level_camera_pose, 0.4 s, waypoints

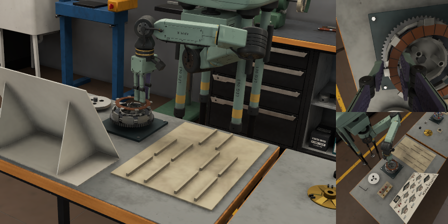R -58 559 1496, 0 100 0, -61 0 -79, 25. Base. Camera 655, 2 38 92, 100 -5 0
R486640624500600500439500421025 B500500500

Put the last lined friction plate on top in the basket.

R485641624500600500438500422000
